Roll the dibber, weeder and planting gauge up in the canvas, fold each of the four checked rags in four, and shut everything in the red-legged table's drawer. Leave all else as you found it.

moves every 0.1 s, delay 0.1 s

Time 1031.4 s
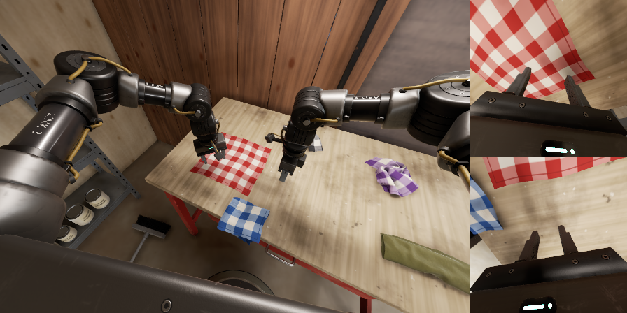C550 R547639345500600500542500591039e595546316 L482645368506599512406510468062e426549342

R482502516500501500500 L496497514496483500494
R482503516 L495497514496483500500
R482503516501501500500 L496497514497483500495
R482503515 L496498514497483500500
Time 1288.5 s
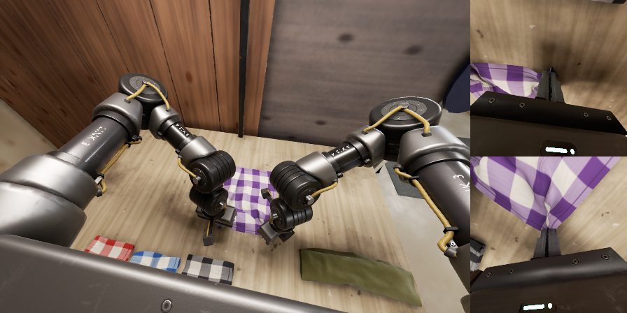C550 R532654296494600505580502561002e585559318 L492655304506600503405505532002e453560343

L494503501500500503518
L493502502
L494501502500500500507
L496501501
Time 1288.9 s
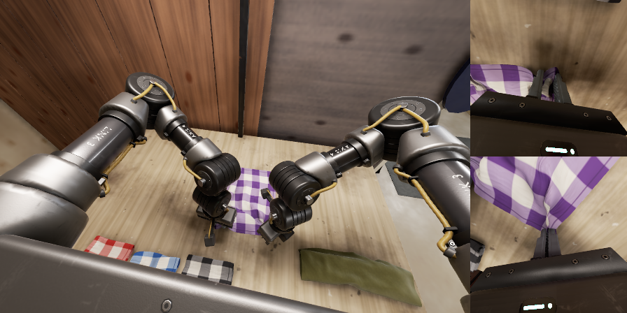C550 R532654296494600505580502561002e585559318 L490656304502600503405501532026e452560343

L496501501500500500507
L496501501
R500500500499500499528 L495501502500500500508
L495501502
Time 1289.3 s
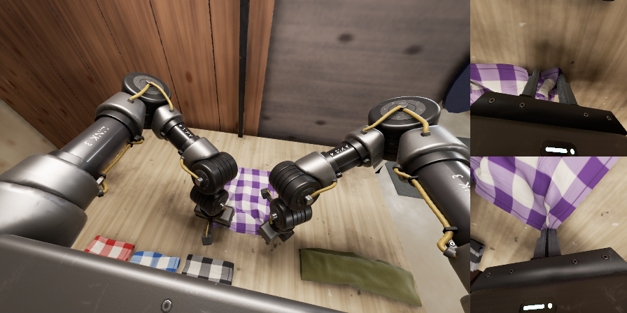C550 R532654296494600505580502561002e585559318 L489656305502600503405501532040e450560343

R500500501500500500500 L495501501500500500507
L496501501e496498501
R500500500 L496501501500500500505e496498501
L497501502e494499502
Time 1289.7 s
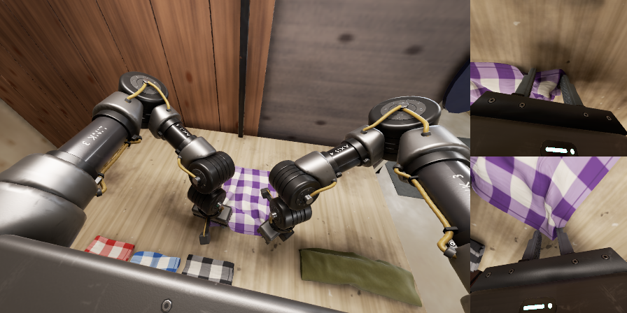C550 R532654296494600505580502561030e585559318 L487656305502600503405501532053e449559343

L496501502e495501500
Le496500501
hold
hold
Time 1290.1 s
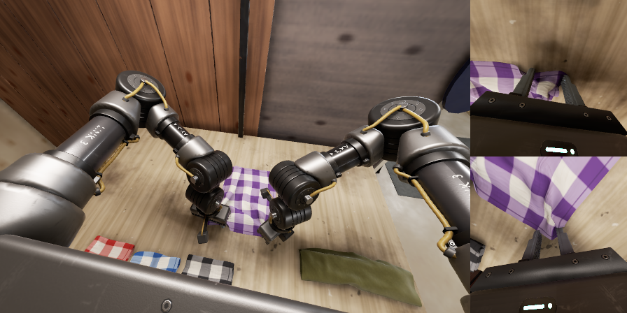C550 R532654296494600505580502561030e585559318 L486656306502600503405501532053e448559343

hold
R500498500 L500499500500499499500
R500497499500499500500 L500496500
R501493499 L499492500500499499500
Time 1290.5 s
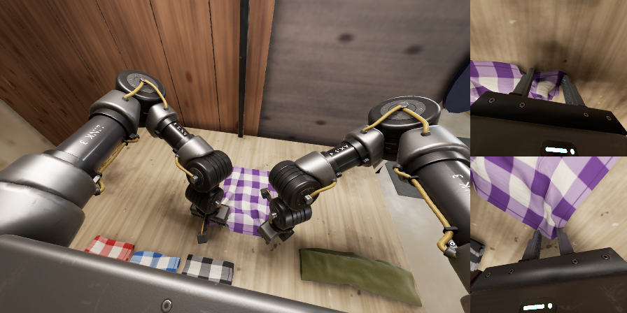C550 R532653296494600505579502561030e585559318 L486655306502600503405501531054e447558343

R501490498500499500500 L499488500500499499500
R502487498500498500500 L499485499499498498500
R502487498500498500503 L499483500499496498500
R502487500500497500500 L498484502499494498500
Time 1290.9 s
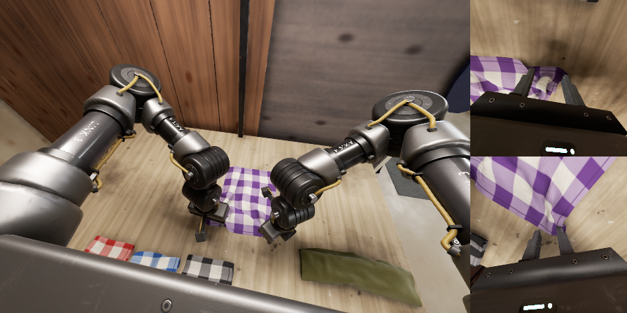C550 R533649295494600505578502563030e585554318 L485650305504600502404504529054e444553344

R503489502500496500504 L497486503499492498506
R504491504500495500500 L497489506499489498500
R505493506500495501500 L496492509498486498511
R506495507500494501500 L495494510498484499500
